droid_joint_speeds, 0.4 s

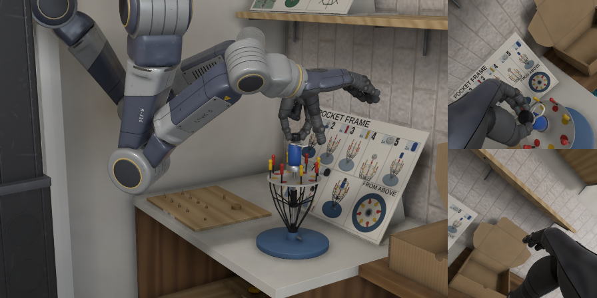R joints -74 14 135 137 45 -78 -45, 380 -359 377, 57 -9 -82, 81 -13 58, 96, tips 15 -12 123, 21 106 124, 4 106 125, -13 107 122, -28 104 102. L joints -16 43 -32 79 1 -85 34, 532 -86 276, 0 1 -100, -97 23 0, 16, tips 14 -31 124, 24 -61 125, 6 -62 125, -10 -43 56, -22 -42 51. Torso joints 715. Base. Camera -487 -1110 597, 60 76 -24, 78 -62 0

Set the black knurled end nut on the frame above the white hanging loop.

[0.00, 0.00, 0.00, 0.00, 0.00, 0.00, 0.00, 0.00, 0.000, 0.000, 0.000, 0.000, 0.000, 0.000, 0.000, 0.000, 0.000, 0.000, 0.000, 0.000, 0.000, 0.000, 0.000, 0.38, 0.13, 0.04, -0.23, 1.38, 0.25, -2.13, 0.99, 0.000, 0.000, 0.000, 0.000, 0.000, 0.000, 0.000, 0.000, 0.000, 0.000, 0.000, -0.003, 0.000, 0.000, 0.000, 0.000, 0.000, 0.000, 0.000]
